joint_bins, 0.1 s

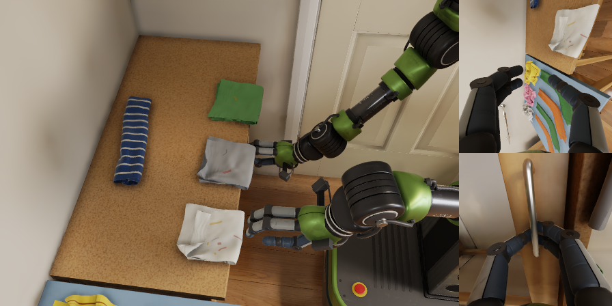R joints -31 1 52 -62 -23 81, 549 -57 685, 100 5 -8, 8 0 100, 0, tips 0 -5 143, 12 0 144, -12 0 143. L joints 18 -17 134 6 -100 -17, 473 298 961, 85 -1 -53, -53 1 -85, 40, tips 0 29 145, 12 -28 147, -12 -28 146. Torso joints 644. Base. Camera 464 633 1697, 10 -56 -82, -99 -14 -3

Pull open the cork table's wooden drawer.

127 127 130 128 127 128 0 128 128 128 128 128 128 128 128 128 128 128 128 128 128 128 81 128 128 128 128 128 128 128 128 128 128 128 128 128
